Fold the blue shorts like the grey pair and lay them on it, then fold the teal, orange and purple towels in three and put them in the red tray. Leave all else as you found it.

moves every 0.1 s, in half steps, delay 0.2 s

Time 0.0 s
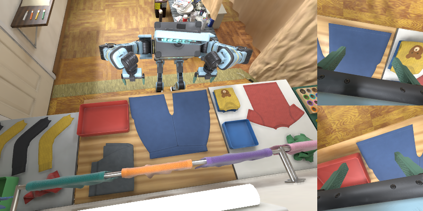C564 R464711391500600500600500505110e417691441 L579718401501600500600499504110e645688434

hold
R500494500 L500494500e500506496
R499482502e502486501 L499482502e495508488
R501466503e502472504 L501468503e493502484
R501454503e504460505 L501456503498500499500e491492488
R502446501e507452504 L500446500e485486489
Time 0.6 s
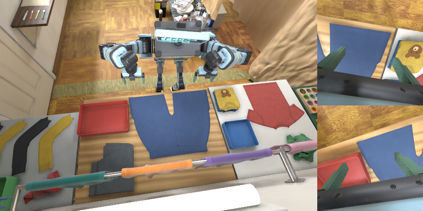C564 R464708391500600500600500505110e417690441 L579715402501600500600499504110e644689433

R500450500e506454506 L500450500e488478493
R498458499e504458505 L500458500e493468500
R498462499e502462504 L500462500e497464505
R500460500e502460504 L500458500e496458507
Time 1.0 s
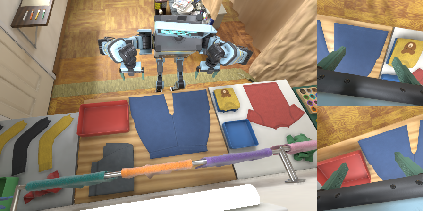C564 R464697391500600500600500505110e418680442 L579704402501600499600499504110e642685431

R500458500e502458504 L500458500e496456507
R501458498e503458502 L499458497e496456507
R501456498e505456503 L499458497e496456507
R501460498e502460504 L501462498e499460506
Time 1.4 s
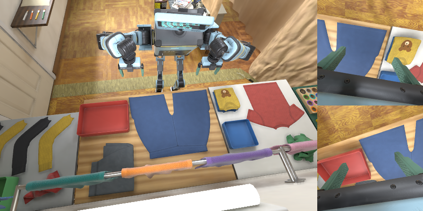C564 R464688391500600500600500505110e419670443 L579695402501600499600499504110e641677432

R501472498e500464504 L500472500502500501500e501464505
R499488497 L499486497
hold
L501502498
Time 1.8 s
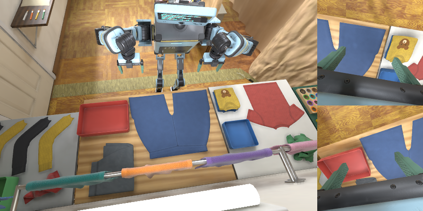C564 R464681391500600500600500505110e420662444 L579688402501600500600499504110e641668434

hold
hold
hold
B503502495
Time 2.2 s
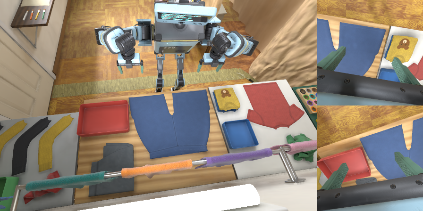C564 R464681390500600500600500505110e420661444 L580688401501600500600499504110e641667434

B511505484
B521510470
B531514456
B540517445
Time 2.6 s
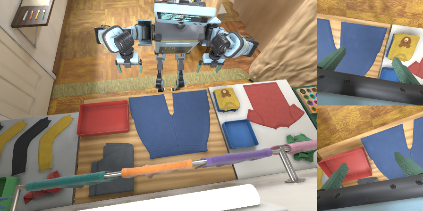C564 R461681391500600500600500502110e419661444 L577688398501600500600499501110e640667430

B546520436
B550521430
B552522426
B553521426
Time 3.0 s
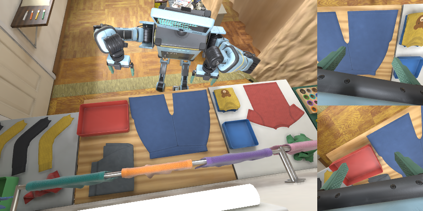C564 R449681387500600500599500484110e416661448 L564688375501600500599499484110e632667399

B550521429
B546519436
B539517444
L500498504 B532514455
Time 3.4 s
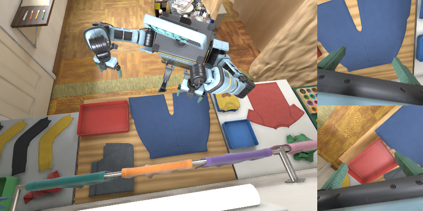C564 R432681387500600500593500463110e413661454 L542688350501600500593499463110e613667359

B522510468
B512505482
hold
R501498505
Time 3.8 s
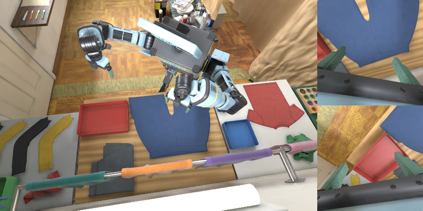C564 R422681388500600500588500452110e412661457 L527688338501600500588499452110e597667336

hold
hold
hold
hold
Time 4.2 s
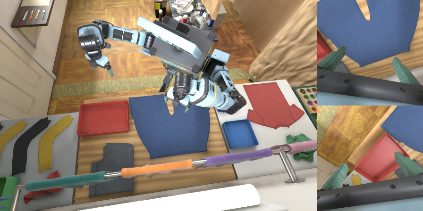C564 R422681390500600500588500452110e412661458 L526688339501600500588499452110e595667335

hold
R504506500500498500500 L495504493497498501500
R510514499500494500494 L491510483496494502494e503494502
R514522499500492500500 L484516475496492502500e504486505
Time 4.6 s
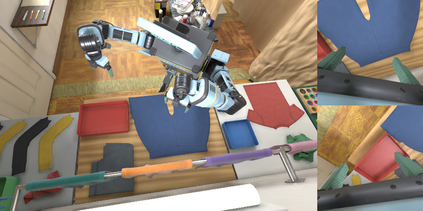C564 R422681390500600500588500452110e412661458 L526688339501600500588499452110e595667335

R518528501500490500488 L479520467494490503493e505480507
R523538500500488500500 L475528460491488504500e500482507
R528544500500486500492 L471534454488484505492e497488505
R531548499500484500500 L470538448488482505500
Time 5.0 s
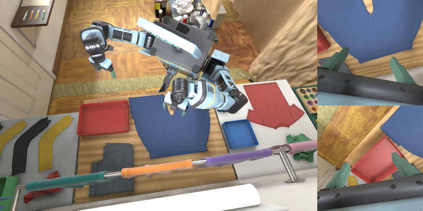C564 R425687389500600500591500458097e411663458 L522692333499600495591499458098e596665335

R532552497500482500493 L469540445487482506493
R532554497500482500500 L469544445487484506500
R531554499500484500493 L470546448486484504492
R529554498500484500500 L472548449486484504500
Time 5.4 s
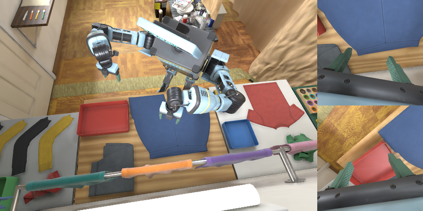C564 R432697389500600500595500470082e409667459 L516701321496599486595499470083e593665335

R529554498500484500492e497512498 L473548450486484504493
R529554498500484500500 L475548451489484503500
R527554497500484500493 L477550452489484503493e476518498
R524556498501486498500 L476550454489486503500e478518499
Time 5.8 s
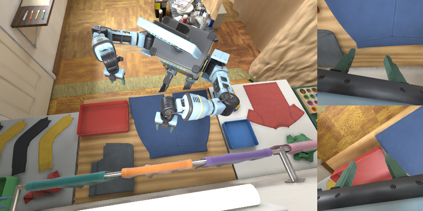C564 R439709389499600500598501481067e408671458 L510711311496597477598499481068e589670334

R524554498500486500493 L478550455487486502493e475518499
R524554498500486500500 L481552457487486502500
R524556498500486500497 L483554458490488501497
R523556497498488499500 L483554458490488501500
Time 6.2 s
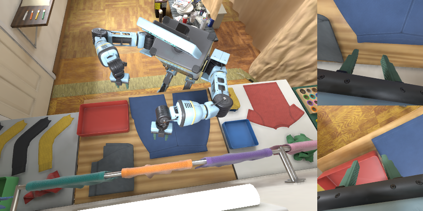C564 R444721389499600500600501492053e407675456 L505722300498595468600500492054e583674334

R522556499498488499496 L483558461488488500496
R522556499500488500500 L484560463488488500500
R520556498500488500497e502514485 L486558464491488499497
R518554497500490500500 L489558466491488499500
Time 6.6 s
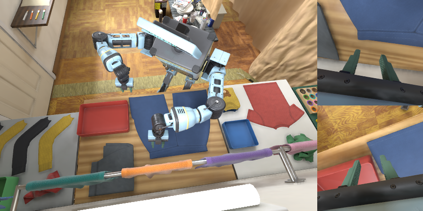C564 R449733388500600500600500502046e407680454 L501734292501592461600500502047e577681334

R515548497500490500500 L489556471491490499500
R513542498500492500500 L491548476493492500500e475522507
R510536499500494500497 L493538480496494500497
R507526500500496500500 L497530485496496500500
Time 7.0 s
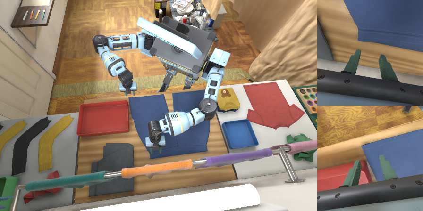C564 R453744388500600500600500510043e407684450 L499747285505590456600500510044e570688335

R505518499500496500500 L496522491
R503510499 L499510495497498501500
hold
L500502500500500500500
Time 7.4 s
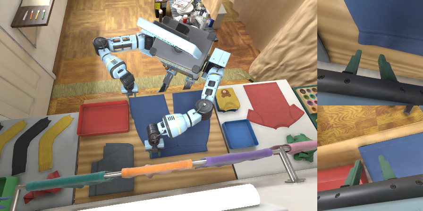C564 R454750388500600500599500513040e407686449 L498752282506588454599500512041e566692336

L500500500
hold
R500504500 L499502502
R500510500 L496508502
R500518500 L494514503
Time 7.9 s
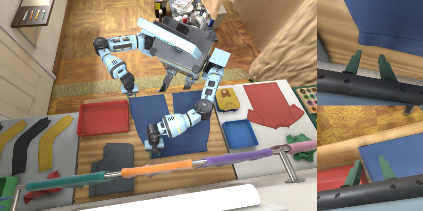C564 R454750388500600500599500513040e407687449 L498753282506588453599500513041e566692336

R498524499500500500503 L494518503500500500503
R498526499 L494518503
R498526499 L495518501
R498526499 L497518501
